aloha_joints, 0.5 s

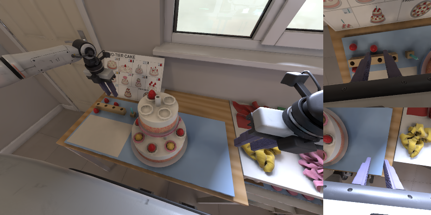R joints 105 57 -90 137 -85 91 -100, 347 -199 225, 18 0 -98, -1 -100 0, 36. L joints 89 63 -92 83 -93 80 -159, 532 424 134, 13 0 -99, 0 -100 0, 36. Torso joints 307. Base. Camera 146 21 553, 64 17 -75, 26 -97 0
[1.551, 1.096, -1.609, 1.448, -1.623, 1.389, -2.781, 0.28, 1.834, 0.993, -1.570, 2.383, -1.490, 1.589, -1.746, 0.28, 0.307, 0.000, 0.000, 0.000]

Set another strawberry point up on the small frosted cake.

[1.432, 1.072, -1.630, 1.354, -1.638, 1.247, -2.850, 0.28, 1.835, 0.993, -1.569, 2.382, -1.489, 1.590, -1.746, 0.28, 0.307, 0.000, 0.000, -0.001]
